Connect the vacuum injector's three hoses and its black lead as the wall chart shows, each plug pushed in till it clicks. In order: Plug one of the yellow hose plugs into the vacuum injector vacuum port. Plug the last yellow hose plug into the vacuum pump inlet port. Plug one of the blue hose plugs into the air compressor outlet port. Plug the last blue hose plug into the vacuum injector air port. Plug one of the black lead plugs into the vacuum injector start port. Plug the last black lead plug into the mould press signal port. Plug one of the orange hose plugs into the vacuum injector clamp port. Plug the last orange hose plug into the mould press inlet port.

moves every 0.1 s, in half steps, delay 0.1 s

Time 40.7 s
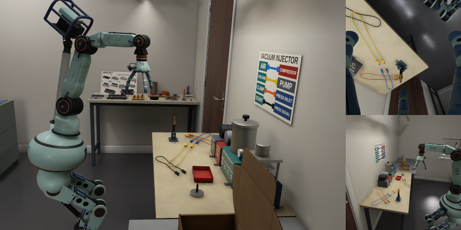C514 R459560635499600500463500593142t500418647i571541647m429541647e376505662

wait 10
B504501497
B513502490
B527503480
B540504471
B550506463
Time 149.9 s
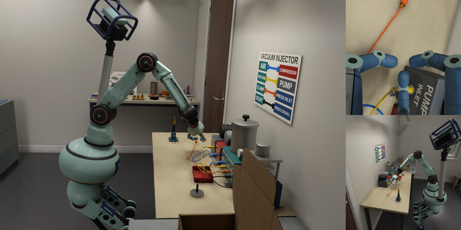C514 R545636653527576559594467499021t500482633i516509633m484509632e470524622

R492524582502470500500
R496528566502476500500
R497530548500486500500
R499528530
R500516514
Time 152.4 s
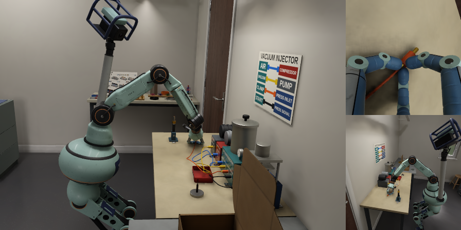C514 R544654682509575565591468525008t500489633i512506633m490506633e483538632

R500506502500498500500t500503497i494497496m505497496
R500500502
R500490500500500500500
R500476494
R500464486500502500500t500504497m506497496
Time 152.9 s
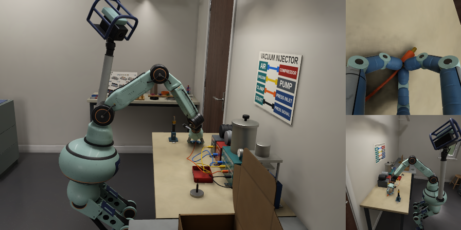C514 R544651681509575565591467525004t500490632i508504630m491506632e482537632

R499456468500508500500t500505497i496498498m506496495
R498454448500514500500m507495495
R500460424500518500500t500505497i496498498
R503468406500522500500t500506496m508494494
R505474398500524500500t500507496i495497497m509493493
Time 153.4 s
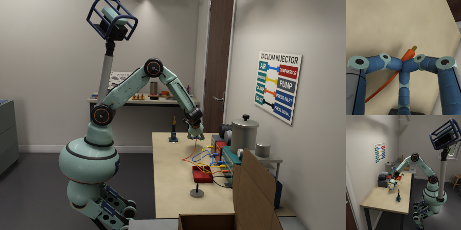C514 R544640664519575563594467512002t500490632i505503629m492506632e474528625

R503476398500524500500
R503478398500524500500t500508495i494496496m510492492
R505478398500524500500t500509494i493496495m511492491
R505480396500524500500i492495494m512491490
R505482396500524500500t500510493m513491489
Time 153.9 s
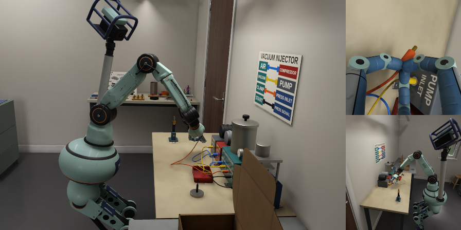C514 R546634636533575558594467490001t500491633i505503630m492507633e468523615

R503486396500524500500i491495493
R503486396500524500500t500511492i490494492m514490488
R505488394500524500500t500512492m515490487
R505490396500524500500t500512491i489494491m515489486
R505492394500526500500i488493490m516489485
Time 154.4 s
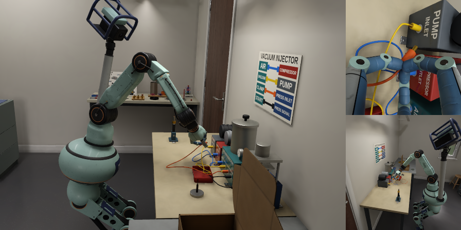C514 R548631609544574551590467471001t500491633i505503630m492507633e465522607

R503492396500524500500t500513490m517488484
R503494396498524500500t500514490i487492489
R505494396498524498500t500514489i486492488m518488483
R507496396500524498500m519487482
R507500396500526500500t500515488i485491487m519487481
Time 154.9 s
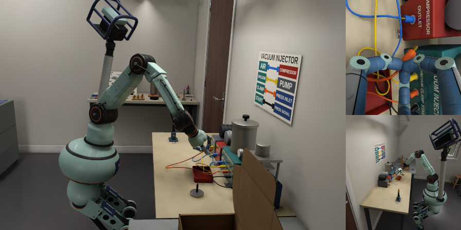C514 R549629577555574538579467449001t500491633i505503630m492507633e464525595

R507502394500526500500t500516487i485491486m520486480
R507506396500524500500i484490485
R509510396498524498500t500517487m521486479
R509512398498524498500t500517486i483490484m522485478
R511514398500524500500t500518485i483489483m522485477
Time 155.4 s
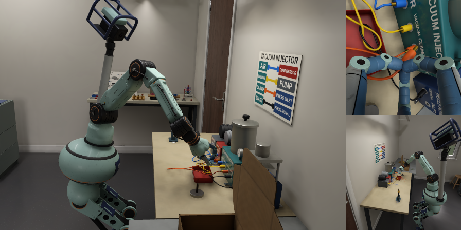C514 R552630551562574526567467434000t500491633i505503630m492507634e465530586

R513520398500526500500i482489482m523484476
R513524398498526498500t500519484i481489481m523484475
R513526402498524498500m524484474
R513528402500524498500t500520483i480488480m524484473
R515530404500524498500
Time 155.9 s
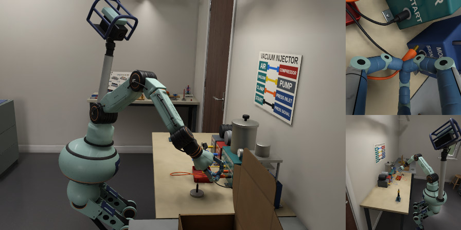C514 R555637522567574512551467420000t500491633i505503630m492507634e467541573

R515528414498520498500t500520482i479487478m525483471
R516526432498516498500
R517524451t500521481i478487477m526482470
R517522469498504500500t500522480i478487476m526482469
R512514486t500521482i479487478m526483471
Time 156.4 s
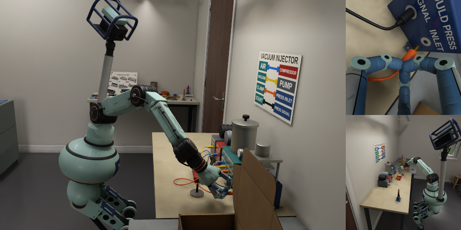C514 R560645502568574502539467414000t500491633i505503630m492507634e470558562

R504504496t500518485i482489483m522484476
hold
hold
hold
hold
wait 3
